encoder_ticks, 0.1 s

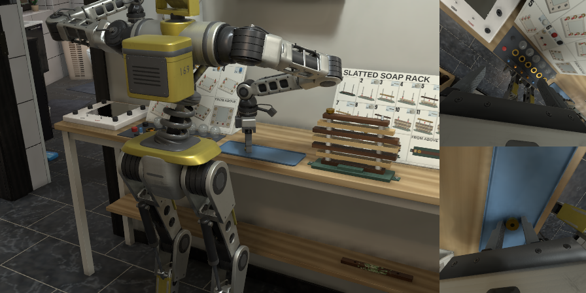R joints 67 33 -107 118 58 -74 -27, 291 -92 21, 0 0 -100, -87 -50 0, 36. L joints 144 86 -125 120 -78 105 -118, 320 380 315, 0 0 -100, 48 -88 0, 110. Torso joints 450. Base. Camera -1189 -851 670, 80 47 -36, 50 -87 -4
2810,2423,826,3392,2703,1201,1742,36,3686,3031,627,3409,1165,3244,710,110,450,0,0,2048

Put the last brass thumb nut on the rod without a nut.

2811,2419,827,3388,2709,1197,1740,21,3686,3031,627,3409,1165,3244,710,110,450,0,0,2048
